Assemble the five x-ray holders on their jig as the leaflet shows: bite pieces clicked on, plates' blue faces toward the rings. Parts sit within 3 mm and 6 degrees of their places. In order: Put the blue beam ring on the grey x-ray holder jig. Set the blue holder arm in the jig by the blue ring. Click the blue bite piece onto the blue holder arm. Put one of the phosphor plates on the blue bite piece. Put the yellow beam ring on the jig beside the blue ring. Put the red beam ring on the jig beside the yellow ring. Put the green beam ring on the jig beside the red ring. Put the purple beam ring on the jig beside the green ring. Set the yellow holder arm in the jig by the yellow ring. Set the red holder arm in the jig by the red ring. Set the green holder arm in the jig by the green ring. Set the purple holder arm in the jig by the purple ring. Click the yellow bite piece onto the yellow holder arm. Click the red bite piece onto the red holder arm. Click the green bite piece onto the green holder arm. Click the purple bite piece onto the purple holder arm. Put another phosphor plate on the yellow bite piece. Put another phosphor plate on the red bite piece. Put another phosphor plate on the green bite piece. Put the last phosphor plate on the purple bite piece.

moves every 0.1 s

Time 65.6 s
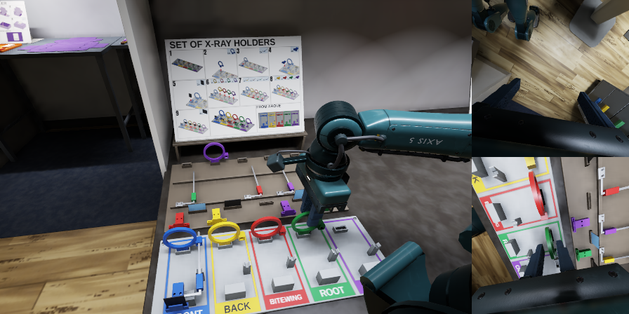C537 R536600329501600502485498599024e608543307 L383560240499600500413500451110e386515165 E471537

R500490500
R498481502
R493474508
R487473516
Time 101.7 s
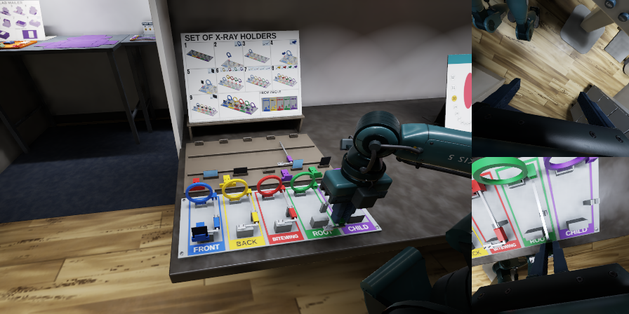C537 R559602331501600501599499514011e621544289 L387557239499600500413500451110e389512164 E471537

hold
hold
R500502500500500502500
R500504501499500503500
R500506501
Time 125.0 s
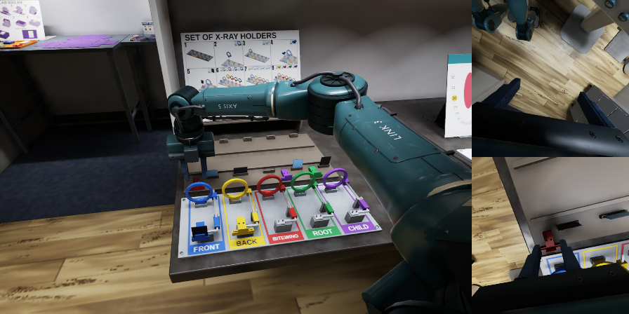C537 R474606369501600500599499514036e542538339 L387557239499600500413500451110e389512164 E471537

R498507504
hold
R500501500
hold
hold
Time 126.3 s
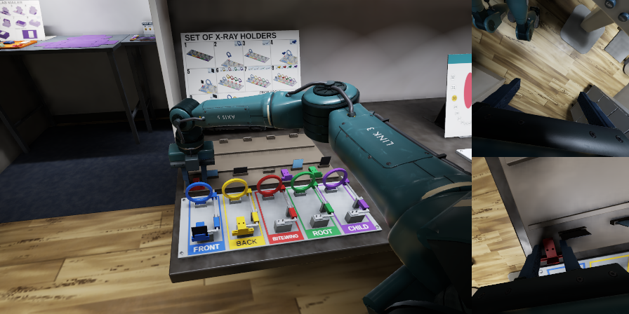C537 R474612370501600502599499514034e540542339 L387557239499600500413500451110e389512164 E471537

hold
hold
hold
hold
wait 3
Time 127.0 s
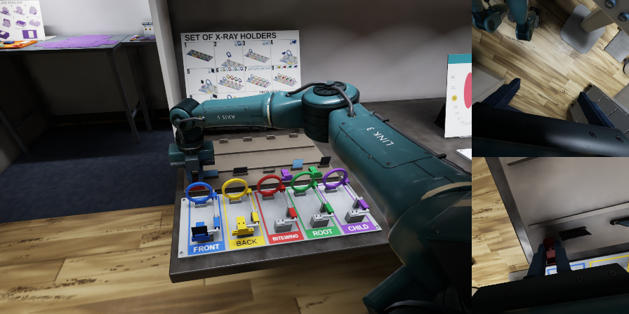C537 R474612370501600502599499514017e540542339 L387557239499600500413500451110e389512164 E471537

R502491498
R506481495
R515469490
R524462484
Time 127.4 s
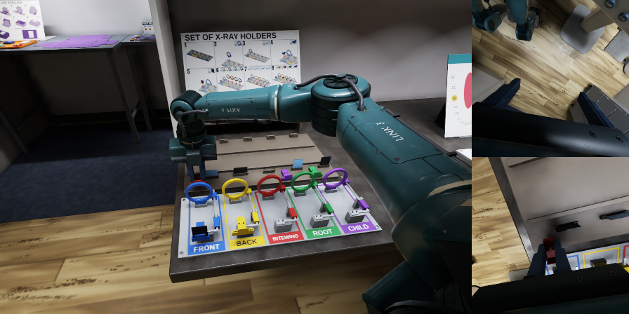C537 R476605368500600502599499514017e545538339 L387557239499600500413500451110e389512164 E471537

R532458478
R538462473
R544474469e548485491
R549487466e551491487
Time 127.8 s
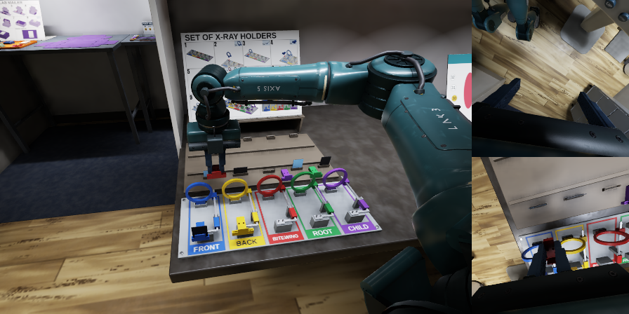C537 R492590357500600502599500514017e564530337 L387557239500600500413500451110e389512164 E471537

R551497464
R550504464
R545510467
R540516471
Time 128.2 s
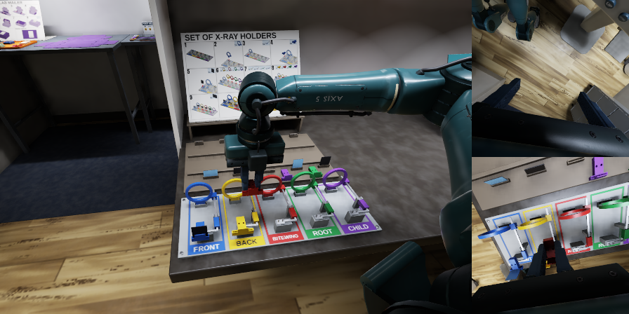C537 R512591342500600502599500514017e586531329 L387557239499600500413500451110e389512164 E471537

R534520476
R529521479
R522518484
R515513489
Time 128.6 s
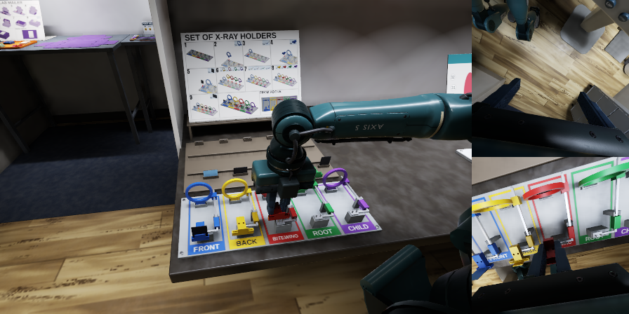C537 R524599333500600502599500514017e598537321 L387557239499600500413500451110e389512164 E471537

R507506495
R503502498
hold
hold
hold
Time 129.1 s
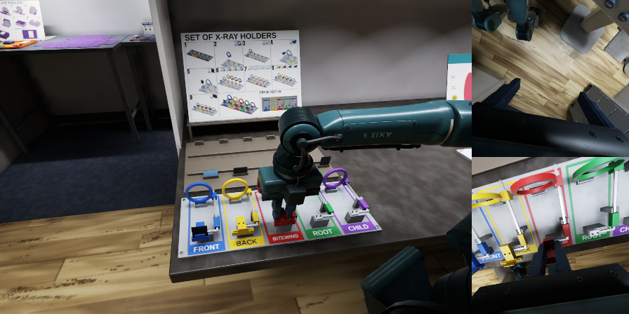C537 R527601332500600502599499514017e600537319 L387557239499600500413500451110e389512164 E471537

R500502500
R500505500
R500506500
R500505500
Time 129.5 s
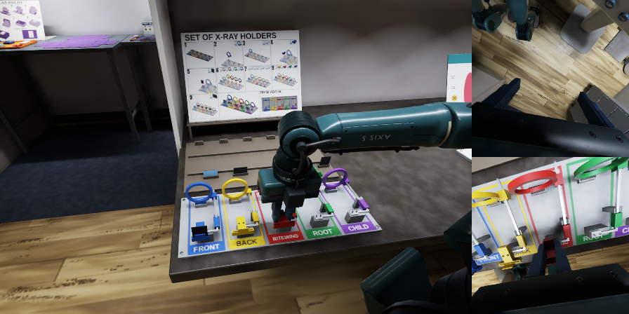C537 R527602332500600501599499514017e600538319 L387557239499600500413500451110e389512164 E471537

R500505500
R500505500
R500505500
R500505500
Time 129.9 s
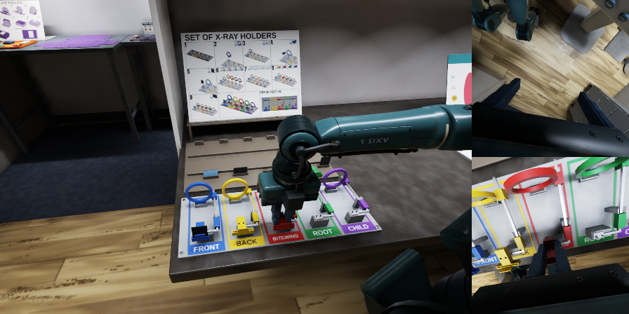C537 R527604332501600502599499514017e600538320 L387557239499600500413500451110e389512164 E471537

R500506500
R500508500
R500509500
hold
R500506499
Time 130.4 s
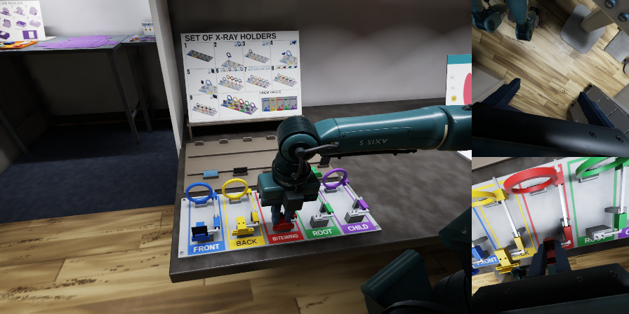C537 R527605332501600502599499514017e600539320 L387557239499600500413500451110e389512165 E471537

R500503499
R500501499
hold
hold
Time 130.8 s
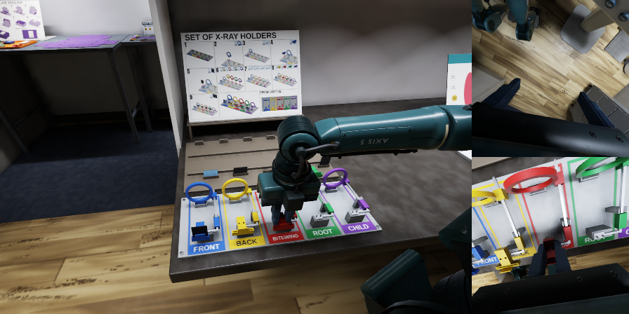C537 R527605332501600502599499514017e600538320 L387557239499600500413500451110e389512164 E471537

R500501500
R500501500500500500513
hold
hold
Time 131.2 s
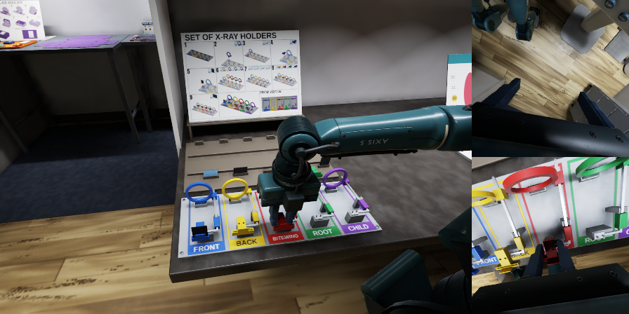C537 R527605332501600502599499514030e600539320 L387557239499600500413500451110e389512164 E471537

hold
R500496501
R501488501
R505482507
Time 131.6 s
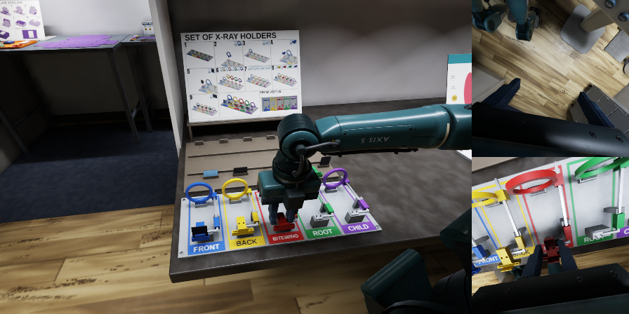C537 R527603332500600502599499514030e600538319 L387557239499600500413500451110e389512164 E471537

R511480516
R519480529500500500503
R526480540
R531482547e509497490
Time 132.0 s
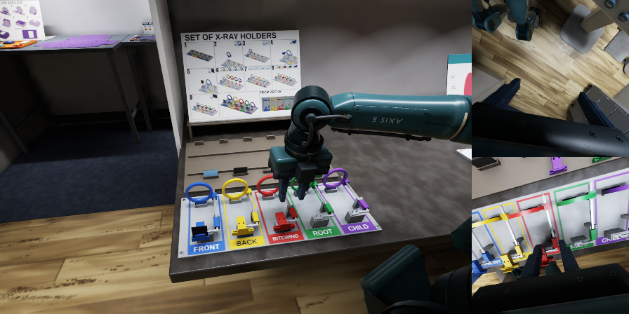C537 R534594343500600502599499514033e604538315 L387557239499600500413500451110e389512164 E471537

R534488551e505496494
R534496551
R534503549
R530511544500500499503
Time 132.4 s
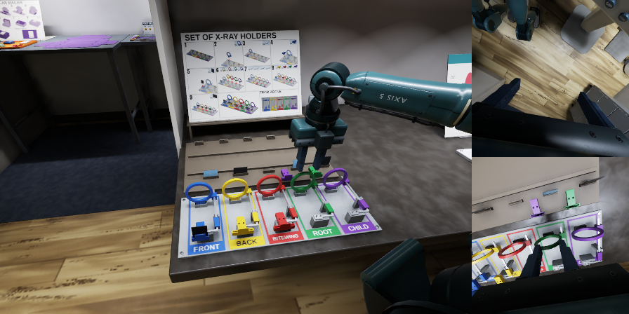C537 R549591364500600501599500514033e605537314 L387557239499600500413500451110e389512164 E471537

R525519538
R519526530
R517530525
R513528520
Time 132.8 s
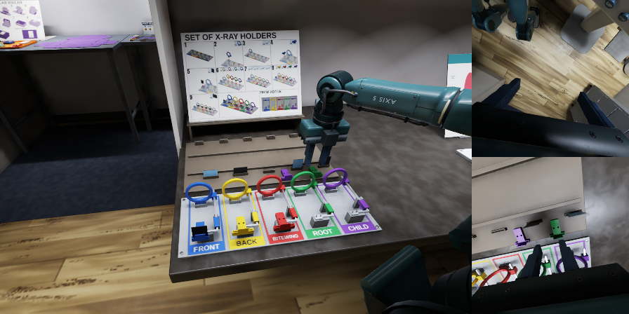C537 R558601377501600500599499514034e602538317 L387557239499600500413500451110e389512164 E471537

R510522515
R505514509
R502506504
hold
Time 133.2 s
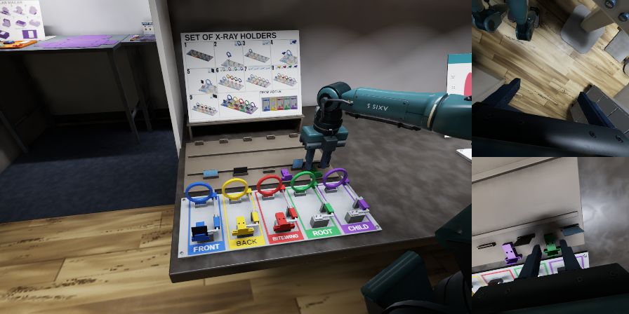C537 R561607382501600500599499514036e600539319 L387557239499600500413500451110e389512164 E471537

hold
R499505500
R500511500501500501500
R500513500
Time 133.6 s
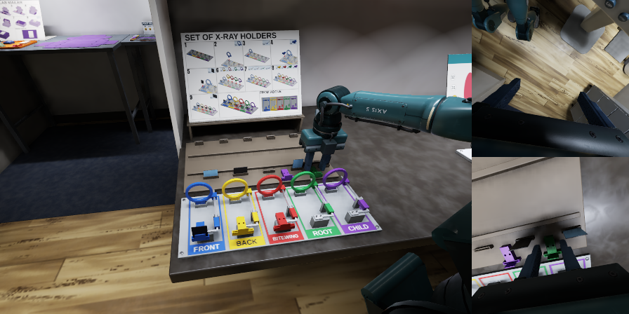C537 R561610382500600501599499514036e600540319 L387557239499600500413500451110e389512164 E471537

R500511500
R500507500
hold
hold
R500500500500500500464
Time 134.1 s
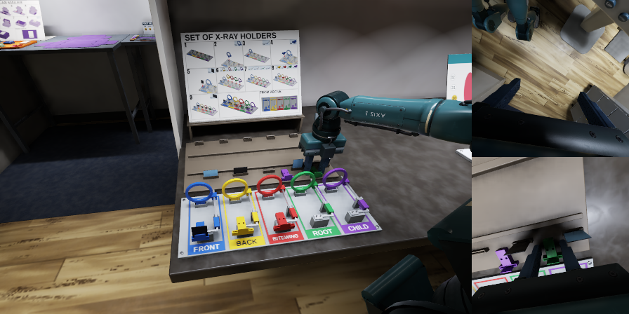C537 R561612382500600501599499514036e600540319 L387557239499600500413500451110e389512164 E471537

hold
hold
hold
hold
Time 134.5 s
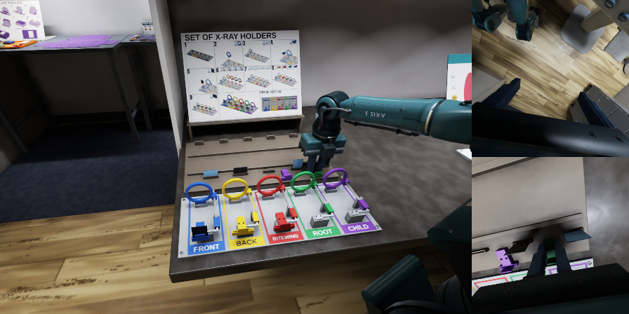C537 R561613382500600501599499514017e600540319 L387557239499600500413500451110e389512164 E471537

hold
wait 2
R499492499
R499482497
R498471493
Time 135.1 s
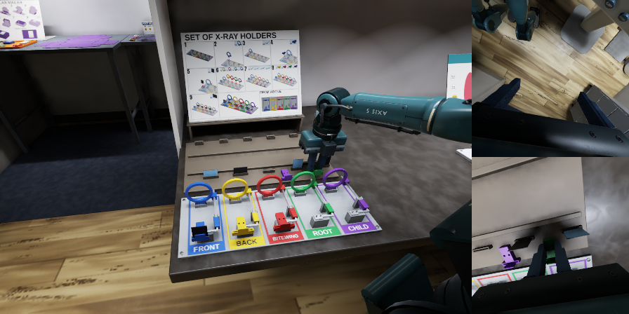C537 R561609381500600501599500514017e601540319 L387557239499600500413500451110e389512164 E471537

R497464487
R492463477
R487466467
R483475458
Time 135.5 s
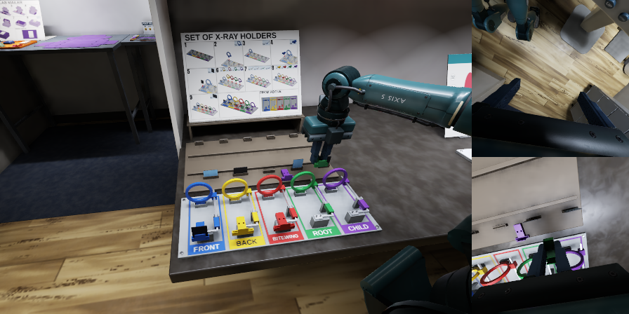C537 R557594372500600502599500514017e606538314 L387557239499600500413500451110e389512164 E471537

R482484453
R484495453
R488504456
R492512461
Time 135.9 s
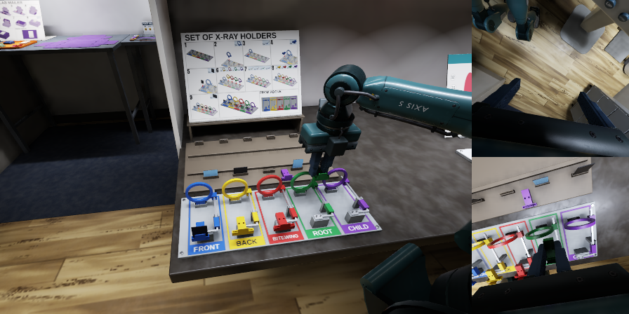C537 R551591353500600502599499514017e611540307 L387557239499600500413500451110e389512165 E471537

R495517465499500500500
R497519468
R498518470
R499514476
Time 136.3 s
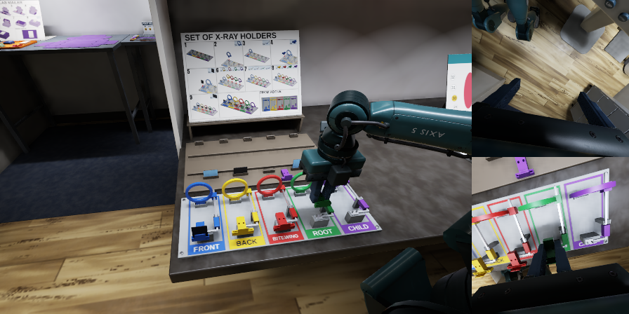C537 R549598340501600502599499514017e615541302 L387557239499600500413500451110e389512164 E471537

R499510483
R499505492
hold
hold
R500501500
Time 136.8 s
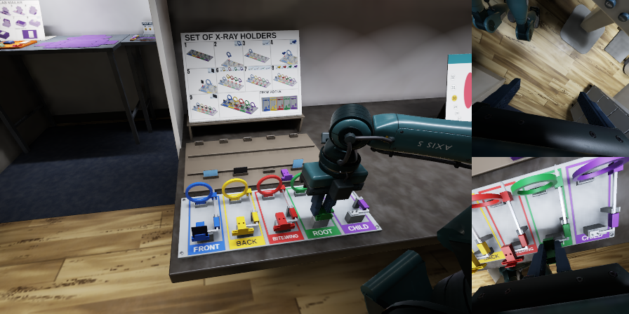C537 R549601335500600502599499514017e616542300 L387557239499600500413500451110e389512164 E471537

R500502500
R501503499
R501504499
R500505500
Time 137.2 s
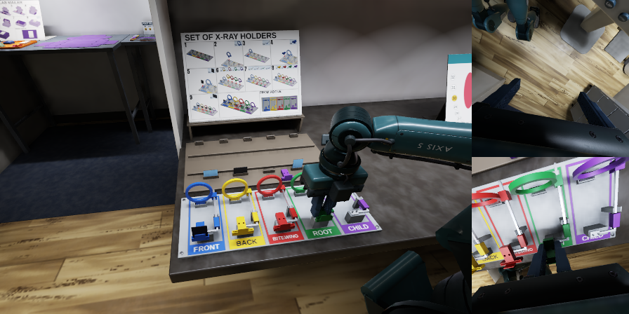C537 R549602335500600502599499514017e616542300 L387557239499600500413500451110e389512164 E471537

R500506500
R500506500
R500506500
R500505500
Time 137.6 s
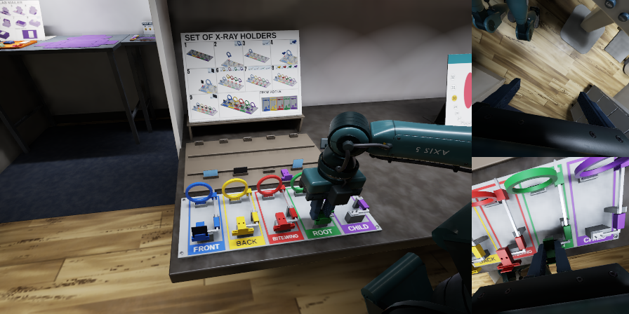C537 R549604335501600502599499514017e616542300 L387557239499600500413500451110e389512164 E471537

R500505500
R500508500
R500509500499500500500
hold
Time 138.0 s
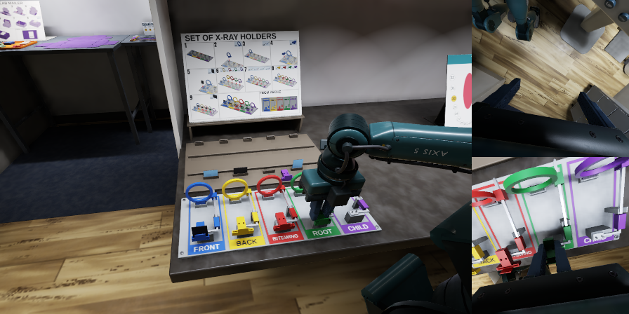C537 R549605335501600502599499514017e616542301 L387557239499600500413500451110e389512165 E471537

R500506500
R500504500
R500502500
R500501500
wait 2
R500501500500500500513
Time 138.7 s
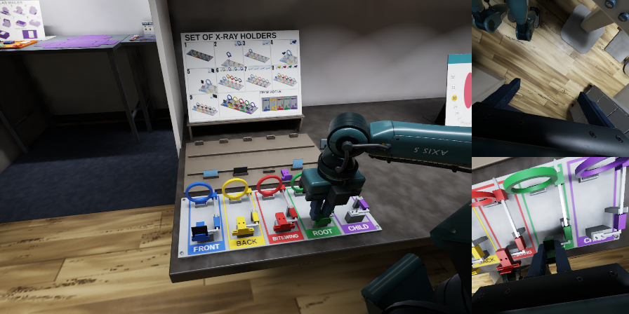C537 R549605335501600501599499514017e616542301 L387557239499600500413500451110e389512165 E471537

hold
hold
hold
R500498500
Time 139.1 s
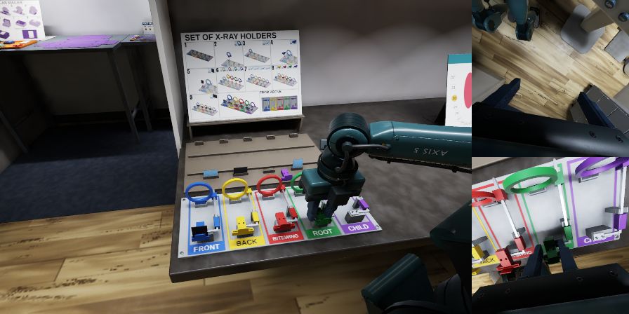C537 R549605335501600501599499514030e616542301 L387557239499600500413500451110e389512164 E471537

R500491500
R499485504
R498483512
R496482523500500500503
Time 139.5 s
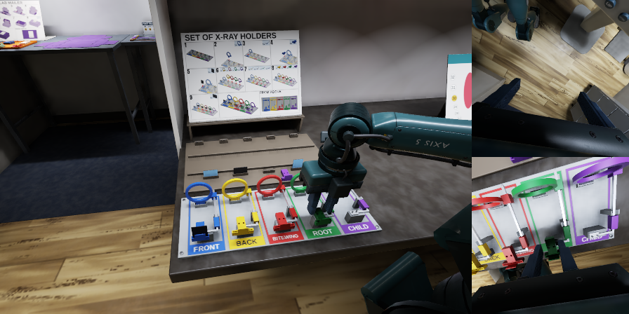C537 R549600337501600501599499514030e615541302 L387557239499600500413500451110e389512165 E471537

R493480535
R491479543
R489481546
R488488544
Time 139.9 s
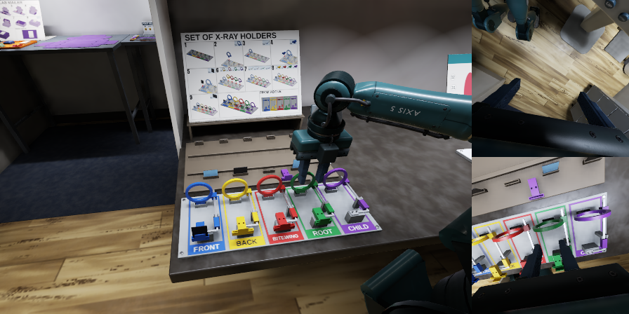C537 R545591354500600501599500514033e608539312 L387557239499600500413500451110e389512164 E471537

R488501538
R490513534
R493522531500500499503e481500517
R494527528e482501515
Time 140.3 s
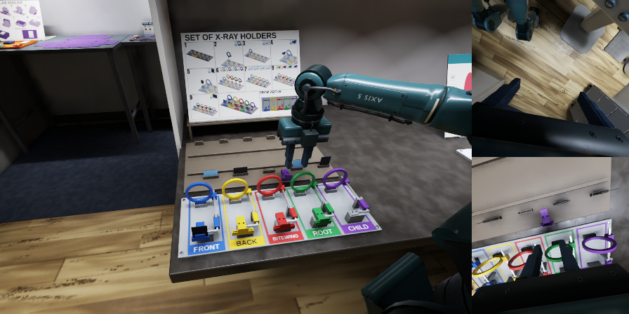C537 R541595369501600500599499514033e599538321 L387557239499600500413500451110e389512164 E471537

R495529524e485504512
R497527520e487506510
R498520516e490504507
R498513511
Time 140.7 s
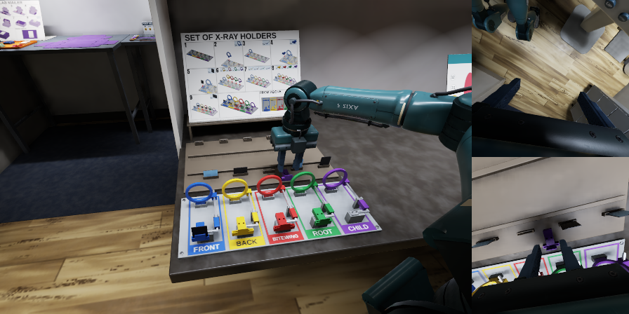C537 R540605377501600500599499514036e592540326 L387557239499600500413500451110e389512164 E471537

hold
R500502501
hold
hold
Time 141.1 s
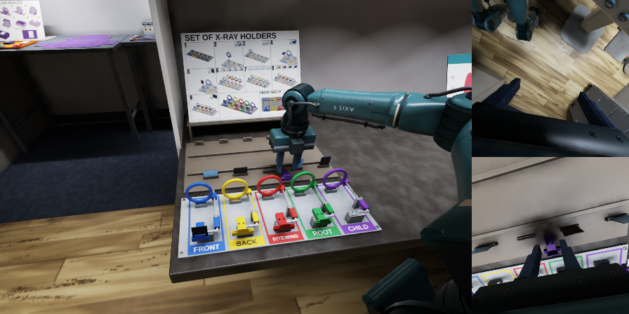C537 R539607379501600501599499514036e591541326 L387557239499600500413500451110e389512164 E471537

R500506500
R500511500
R500513500500500501500
R500512500
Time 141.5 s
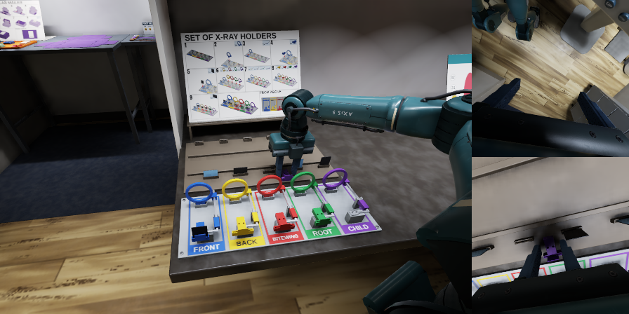C537 R539611379500600501599499514036e591542326 L387557239499600500413500451110e389512164 E471537

hold
hold
R499500500
R500500500500500500464
R500500500
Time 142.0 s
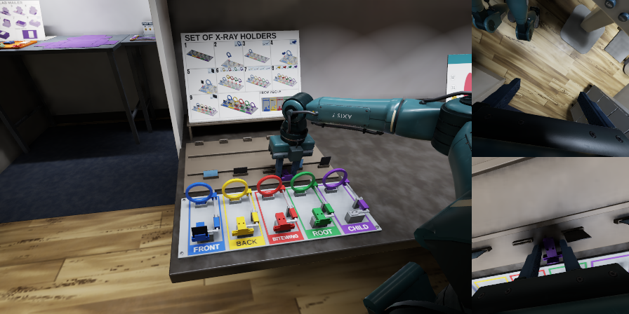C537 R539613379500600501599499514034e591542326 L387557239499600500413500451110e389512164 E471537

hold
hold
hold
hold
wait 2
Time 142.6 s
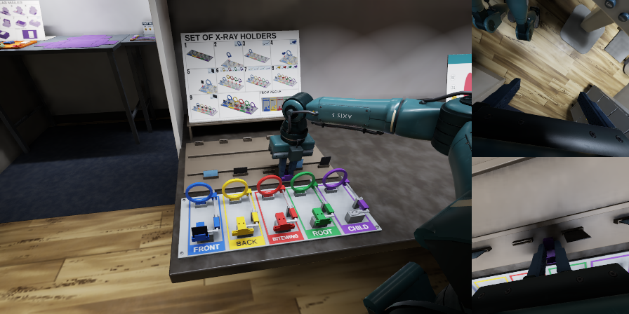C537 R539613379500600501599499514017e591542326 L387557239499600500413500451110e389512164 E471537

R501492499
R503483496
R508471489
R514463482
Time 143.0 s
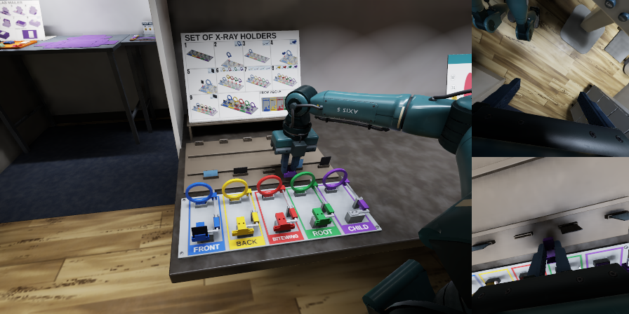C537 R541606377500600501599500514017e594541324 L387557239499600500413500451110e389512164 E471537

R521459477
R526461474500500499500
R531474471
R535488469
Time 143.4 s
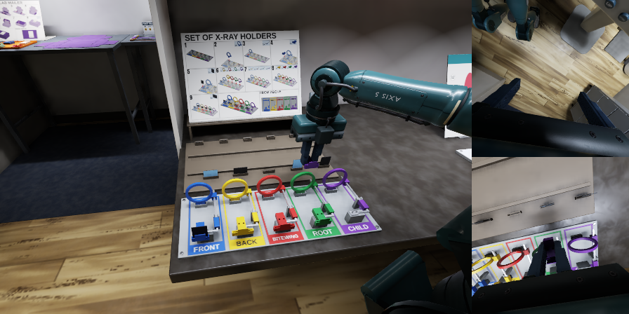C537 R551591366501600502599499514017e606539314 L387557239499600500413500451110e389512164 E471537

R536501466
R531509466
R525514466
R519516468e516507467
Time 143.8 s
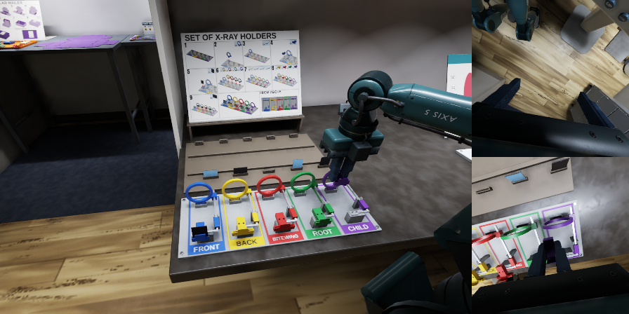C537 R564593352501600501599499514017e617541298 L387557239499600500413500451110e389512164 E471537

R515517469e514508468
R513516471e512508470
R511513477
R508509484
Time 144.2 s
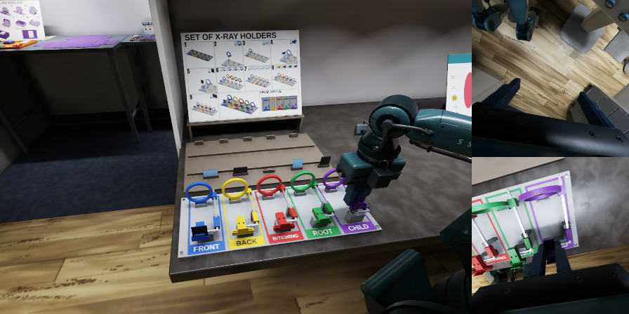C537 R570599341501600501599499514017e622544285 L387557239499600500413500451110e389512164 E471537

R504505492
hold
R500500500
hold
hold
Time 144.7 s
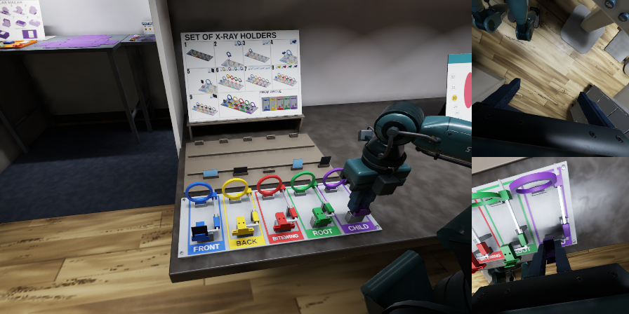C537 R571601338501600501599499514017e623544283 L387557239499600500413500451110e389512164 E471537

R500502500
R500504500
R500505500
R500505500
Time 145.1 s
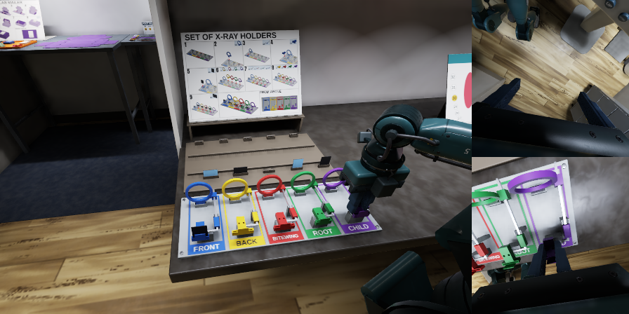C537 R571602338501600501599499514017e623544283 L387557239499600500413500451110e389512164 E471537

R500505500
R500505500
R500505500500500501500
R500505500
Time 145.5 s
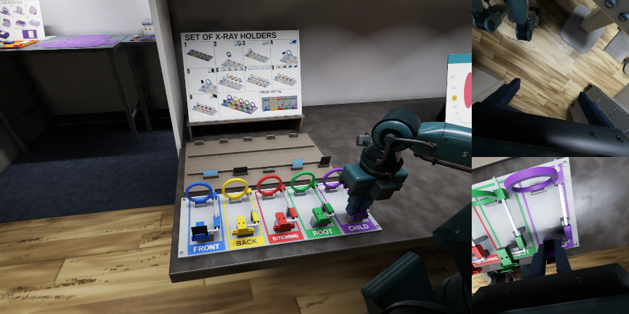C537 R571604338500600501599499514017e623544283 L387557239499600500413500451110e389512165 E471537

R500506500
R500508500
hold
hold
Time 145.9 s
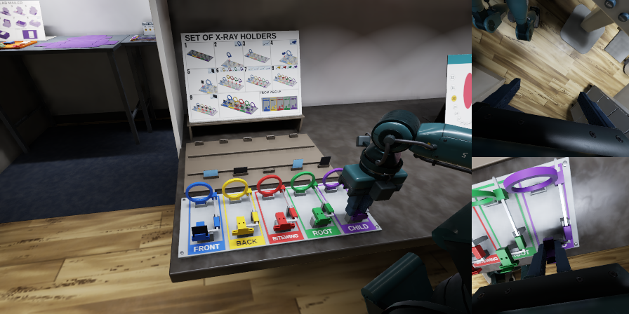C537 R571605338501600501599499514017e623544284 L387557239499600500413500451110e389512165 E471537

R500505500
R500503500
R500501499
hold
hold
R500501500500500500513
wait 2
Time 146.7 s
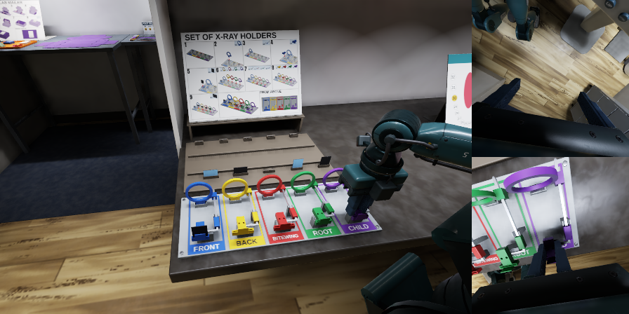C537 R571604338501600501599499514017e623544283 L387557239499600500413500451110e389512165 E471537

hold
hold
hold
hold
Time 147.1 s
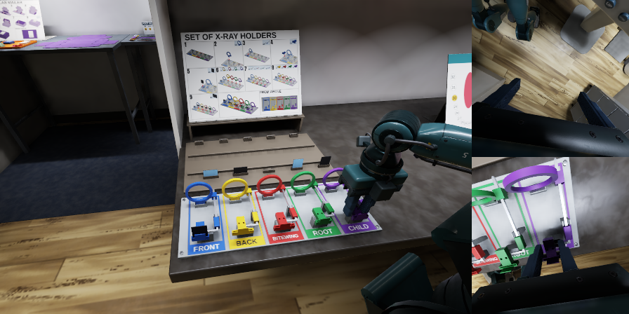C537 R571605338501600501599499514030e623544283 L387557239499600500413500451110e389512164 E471537

R500495500
R499488501
R492484504500503500500
R481484508500508500500
